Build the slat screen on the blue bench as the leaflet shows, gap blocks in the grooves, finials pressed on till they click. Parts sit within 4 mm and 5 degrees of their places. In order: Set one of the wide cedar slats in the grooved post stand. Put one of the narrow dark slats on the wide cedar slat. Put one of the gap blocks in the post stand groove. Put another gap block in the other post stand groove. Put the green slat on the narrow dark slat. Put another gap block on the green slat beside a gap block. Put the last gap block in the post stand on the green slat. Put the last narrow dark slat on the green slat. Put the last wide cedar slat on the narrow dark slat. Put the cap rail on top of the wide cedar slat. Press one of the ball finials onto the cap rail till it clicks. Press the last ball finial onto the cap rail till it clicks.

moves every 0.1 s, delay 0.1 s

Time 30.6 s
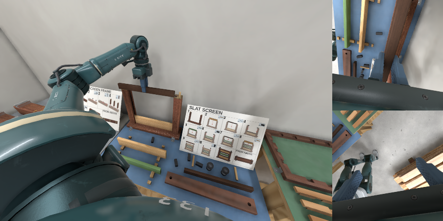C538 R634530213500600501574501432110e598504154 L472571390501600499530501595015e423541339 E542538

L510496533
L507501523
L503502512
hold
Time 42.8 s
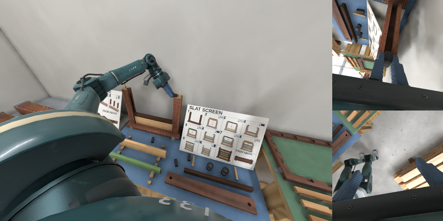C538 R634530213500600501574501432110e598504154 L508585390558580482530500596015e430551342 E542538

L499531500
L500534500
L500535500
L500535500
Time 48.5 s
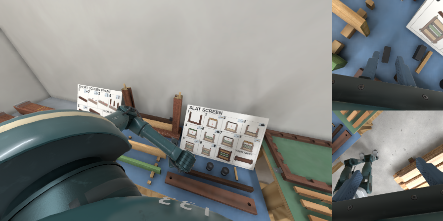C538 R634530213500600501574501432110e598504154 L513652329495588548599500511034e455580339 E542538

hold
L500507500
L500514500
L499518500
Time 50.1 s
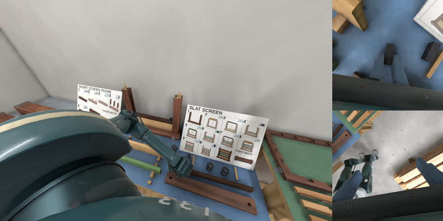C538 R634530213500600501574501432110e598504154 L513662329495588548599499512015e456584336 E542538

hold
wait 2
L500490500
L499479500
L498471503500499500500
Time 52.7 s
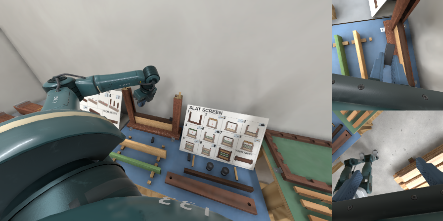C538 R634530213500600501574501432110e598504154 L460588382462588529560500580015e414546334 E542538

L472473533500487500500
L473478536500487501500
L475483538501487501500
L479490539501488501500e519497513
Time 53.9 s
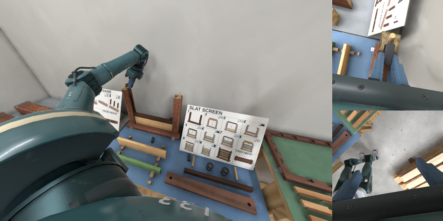C538 R634530213500600501574501432110e598504154 L442578411455588515530499595015e427544341 E542538

L500511500
L500512500
L500510500
L500513500
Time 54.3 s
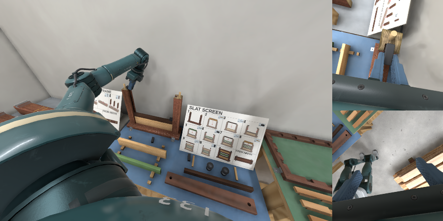C538 R634530213500600501574501432110e598504154 L442583411455588515530499595015e427546341 E542538

L500518500
L500524500
L501530500
L501534500
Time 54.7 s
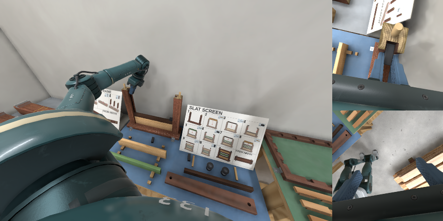C538 R634530213500600501574501432110e598504154 L442593411455588515530500595015e426548340 E542538

L500535500
L500534500
L500534500
L500534500
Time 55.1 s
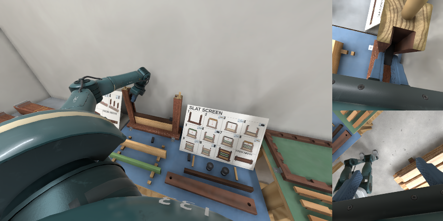C538 R634530213500600501574501432110e598504154 L442609411455588515530500595015e427553340 E542538

L500534500
L500534500
L500533500
L500527500
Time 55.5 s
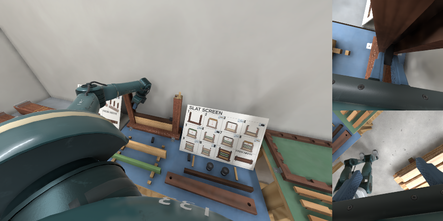C538 R634530213500600501574501432110e598504154 L442623411455588515530500595015e430557341 E542538

L501520500
L500514500
L500510500
L500505500
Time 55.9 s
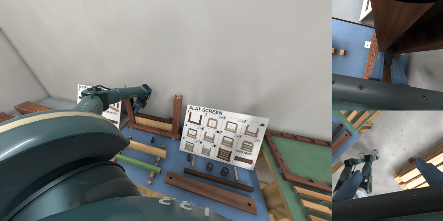C538 R634530213500600501574501432110e598504154 L442630411455588515530499595015e432560341 E542538

hold
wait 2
L500501500500500499519
hold
hold
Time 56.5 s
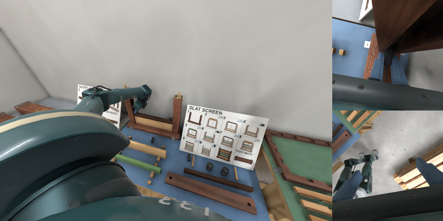C538 R634530213500600501574501432110e598504154 L442631411455588515530499595022e431560341 E542538

hold
hold
L500500500
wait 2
L504491499
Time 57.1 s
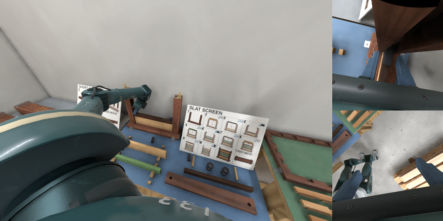C538 R634530213500600501574501432110e598504154 L442631411455588515530499595034e431560341 E542538

L508481496
L511475486499500498500
L512477474499500497500
L509490462498500495500
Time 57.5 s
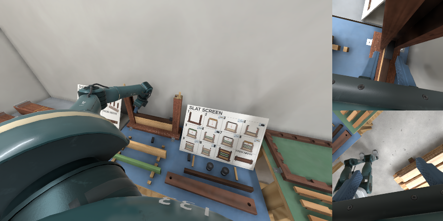C538 R634530213500600501574501432110e598504154 L446623407457589515531499595034e425556339 E542538

L505504454497500493500
L503512450497499492500
L503513450497499492500
L503514450496500492500
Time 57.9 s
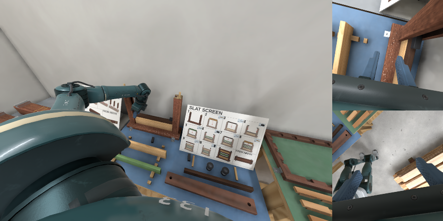C538 R634530213500600501574501432110e598504154 L449624387466593512530498595034e412551332 E542538

L503514449496500492500
L503514449497499492500
L503513450497499492500
L503513451496500491500
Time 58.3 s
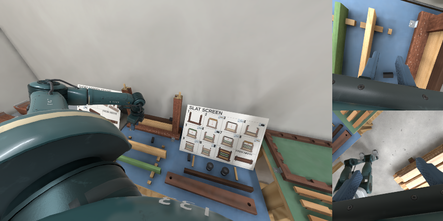C538 R634530213500600501574501432110e598504154 L450630366477597509530499595034e404545325 E542538

L503514450496500491500
L503515450497500492500
L503516453497500492500e491491489
L503516457497500492500e494496491
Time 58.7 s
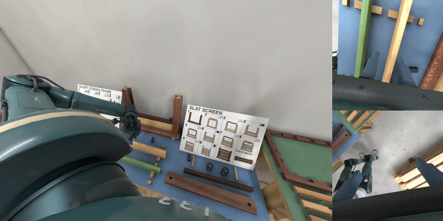C538 R634530213500600501574501432110e598504154 L451636344489599504530499595034e399539319 E542538

L503516463497500493500
L502515475498500494500
L501513486498500496500
L501508494
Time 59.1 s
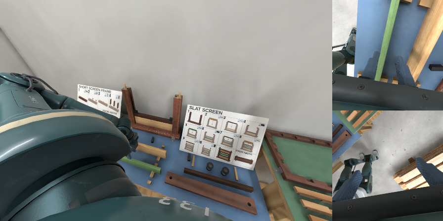C538 R634530213500600501574501432110e598504154 L452643331499600501530500595034e398538318 E542538

hold
L500500500
hold
L500501500
L500510500
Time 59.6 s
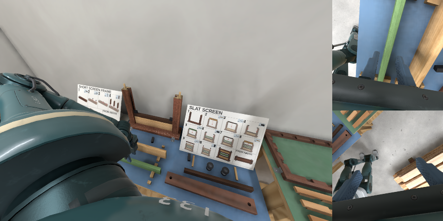C538 R634530213500600501574501432110e598504154 L452644330500600500530500595034e398539318 E542538

L500519500
L500522501
L499522501
L500520500
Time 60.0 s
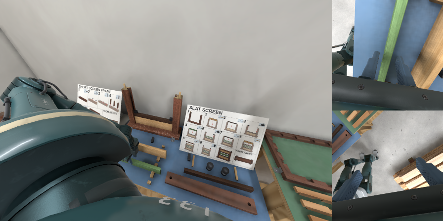C538 R634530213500600501574501432110e598504154 L452653330500600500530500595034e401544322 E542538

L500517499
L500511500
L500506500
hold
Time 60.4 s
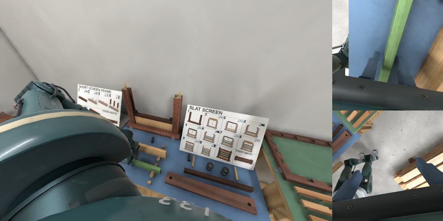C538 R634530213500600501574501432110e598504154 L452658330500600500530500595034e403547324 E542538

hold
L500500500500500500466
hold
hold
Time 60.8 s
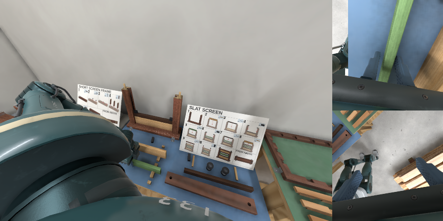C538 R634530213500600501574501432110e598504154 L452658330500600500530500595022e403547324 E542538

hold
hold
hold
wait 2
L500490500
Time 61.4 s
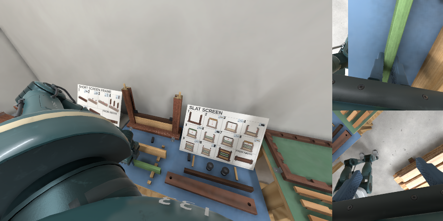C538 R634530213500600501574501432110e598504154 L452658330500600500530500595016e403547324 E542538

L500478500
L501470503
L502467506
L504464511
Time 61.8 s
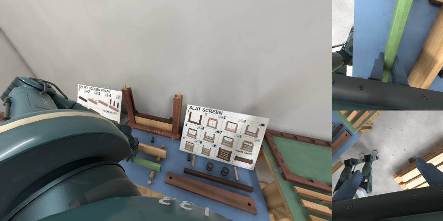C538 R634530213500600501574501432110e598504154 L453647331500600500530500595016e399541320 E542538

L505463516
L506463520
L508463523
L509462526
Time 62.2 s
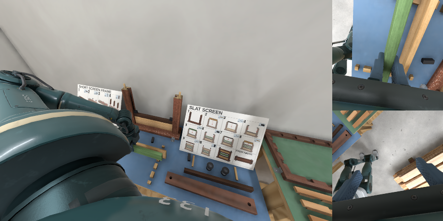C538 R634530213500600501574501432110e598504154 L455630339500600500530500595016e397536316 E542538

L508461528e497503497
L509459529
L510459529
L510459530
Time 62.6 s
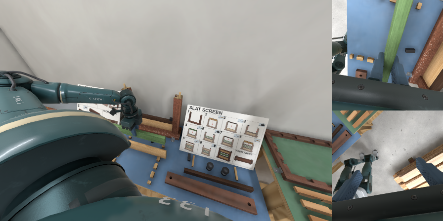C538 R634530213500600501574501432110e598504154 L459613352500600500530500595016e397537316 E542538

L510460530
L509459531
L509458530
L510459530
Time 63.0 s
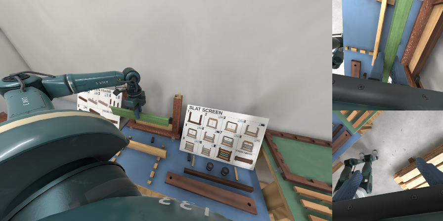C538 R634530213500600501574501432110e598504154 L463595365500600499530501595016e402541323 E542538

L510459530
L510461531
L511461533501500500500
L512465536
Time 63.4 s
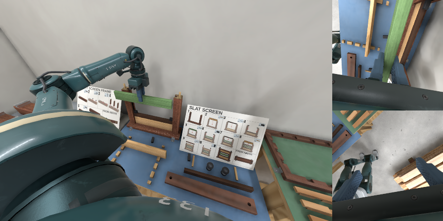C538 R634530213500600501574501432110e598504154 L468577378500600500530500595016e413545333 E542538

L512471539
L513481540e538494522
L512489538
L509496530
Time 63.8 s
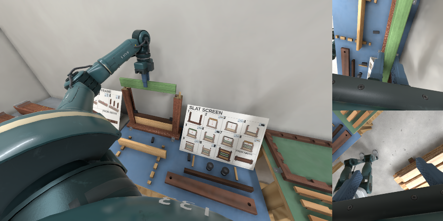C538 R634530213500600501574501432110e598504154 L473567395500600499530501595016e430544342 E542538

Re500500500 L506501521e517492506
L503502511e506492502
L501500504e501497500
hold
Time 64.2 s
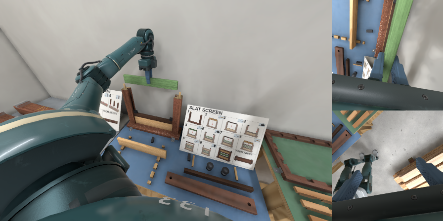C538 R634530213500600501574501432110e598504154 L475568401500600500530500595016e435541344 E542538

L500500500
L500502500
L500510500
L500518499
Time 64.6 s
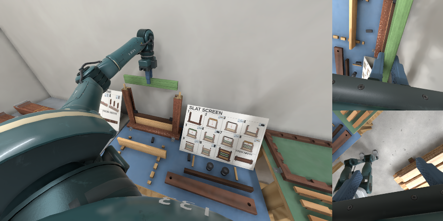C538 R634530213500600501574501432110e598504154 L475570401500600500530500595016e434542344 E542538

L500521499
L500519500
L500515500
L500511500
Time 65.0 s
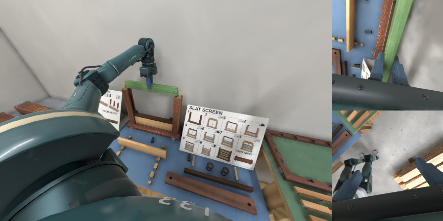C538 R634530213500600501574501432110e598504154 L475578400500600500530500595016e432545343 E542538

L500511500
L500514500
L500522500
L500530500
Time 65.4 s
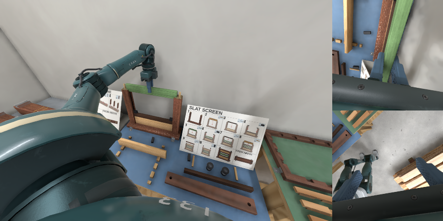C538 R634530213500600501574501432110e598504154 L475585401500600500530500595016e431547343 E542538

L500536500
L500540500
L500542500
L499541500
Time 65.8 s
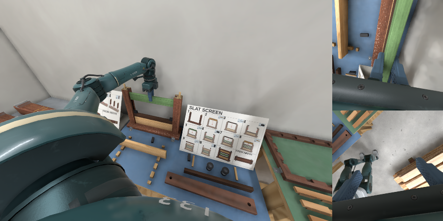C538 R634530213500600501574501432110e598504154 L475602401500600500530500595016e430552342 E542538

L500540500
L500537500
L500529499
L500520499
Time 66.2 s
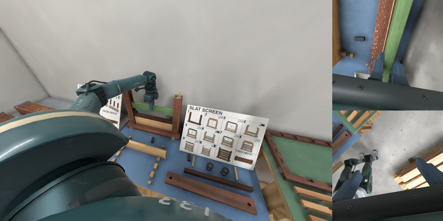C538 R634530213500600501574501432110e598504154 L475618401500600500530500595016e430557341 E542538

L500513500
L500508500
L500504500
hold
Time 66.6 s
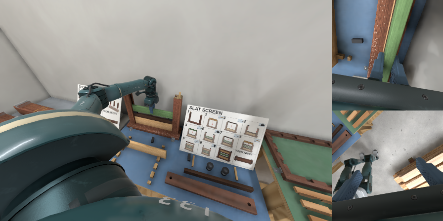C538 R634530213500600501574501432110e598504154 L475622401500600500530500595016e430558341 E542538

hold
hold
L500501500500500500518
hold
L500501500
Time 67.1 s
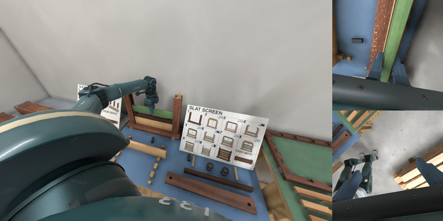C538 R634530213500600501574501432110e598504154 L475622401500600500530500595029e430558341 E542538

hold
hold
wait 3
L500489500
L499477499
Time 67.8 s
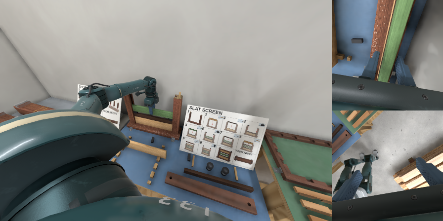C538 R634530213500600501574501432110e598504154 L475621400500600500530500595034e430558341 E542538

L497467494500503501500
L496464488501507502500
L493475480502511504500
L490488473502515505500
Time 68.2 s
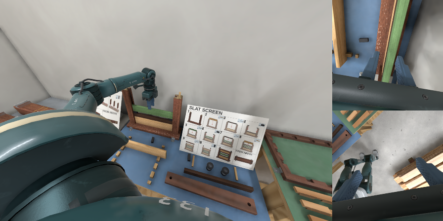C538 R634530213500600501574501432110e598504154 L473607395497600503539499592034e424553339 E542538

L488497470502517506500
L489500470502517506500
L491504472503517505500
L493507476503517505500
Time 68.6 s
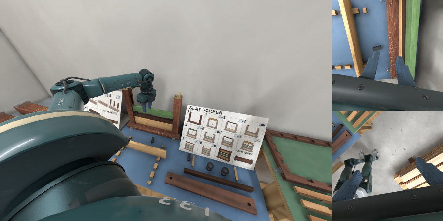C538 R634530213500600501574501432110e598504154 L469607383490599509561499579034e414549333 E542538

L495512480504517505500
L498517484504517504500
L500521488504517504500
L502523490504517504500
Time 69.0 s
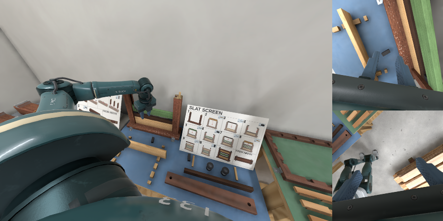C538 R634530213500600501574501432110e598504154 L468614376487597518580500560034e410548330 E542538

L504526492505517503500
L506528494505517502500
L507530494505517502500
L507530495506516502500
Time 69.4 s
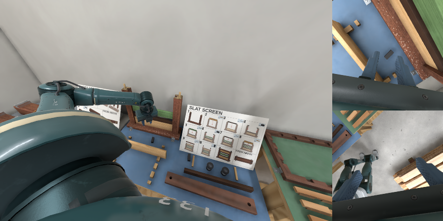C538 R634530213500600501574501432110e598504154 L470626372488595529593500538034e410550330 E542538

L507530496506516502500
L507530496506517502500
L507530496506517501500
L507530496506517500500
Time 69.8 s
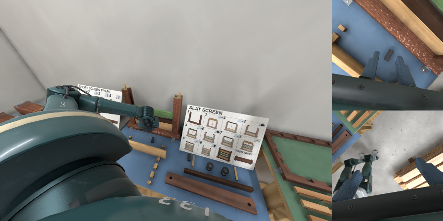C538 R634530213500600501574501432110e598504154 L473639371495592540599500513034e412554331 E542538

L506528497506516500500
L505525498505514500500
L504519498504510500500
L501512499503507500500
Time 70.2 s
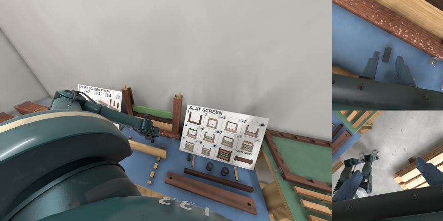C538 R634530213500600501574501432110e598504154 L475650370503588547600500492034e413559331 E542538

L500506500
Le501497502
hold
hold
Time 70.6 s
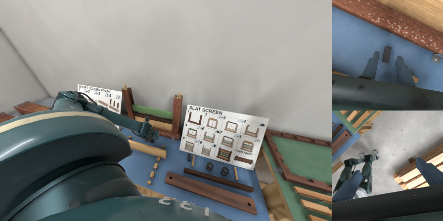C538 R634530213500600501574501432110e598504154 L475651370505588548599500490034e414558332 E542538

hold
L500509500
L500519500
L500522500
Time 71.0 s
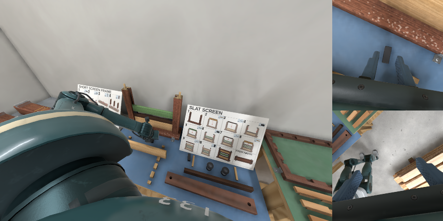C538 R634530213500600501574501432110e598504154 L475655370505588548599500490034e415560332 E542538

L499518500
L499512500
L500506500
hold
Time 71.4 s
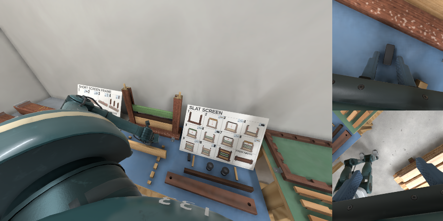C538 R634530213500600501574501432110e598504154 L475661370505588548599500490034e417564333 E542538

hold
L500500500500500500466
hold
hold
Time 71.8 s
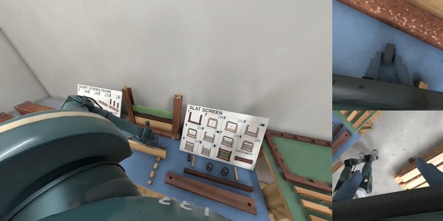C538 R634530213500600501574501432110e598504154 L475661370505588548599500490019e417564333 E542538

hold
hold
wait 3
L500489500
L499478500
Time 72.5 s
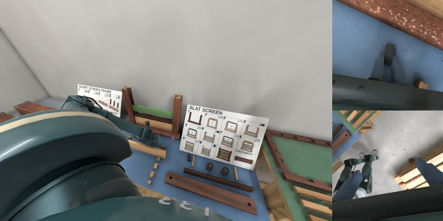C538 R634530213500600501574501432110e598504154 L475661370505588548599500490015e417563332 E542538

L498470500500498500500
L496466502500496500500
L491463504500493500500
L487461506500490500500
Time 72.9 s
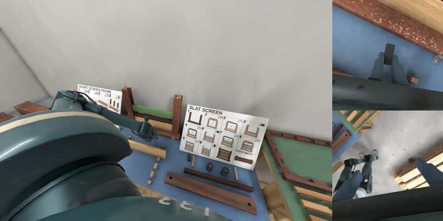C538 R634530213500600501574501432110e598504154 L474647370503588548600500494015e411555330 E542538

L484459507500487500500
L482458509500485500500
L480457510500484500500
L479456510500483500500
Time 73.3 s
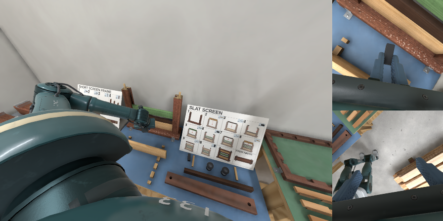C538 R634530213500600501574501432110e598504154 L466629373494588548599500514015e405547326 E542538

L478455510500482500500
L477456509500482501500
L477456509500482501500
L478456510500481500500
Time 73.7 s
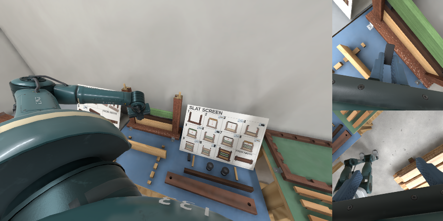C538 R634530213500600501574501432110e598504154 L456609377481588544592500540015e401541322 E542538

L478456510500481500500
L478458511500482500500
L480461514500482500500
L484466518500481501500
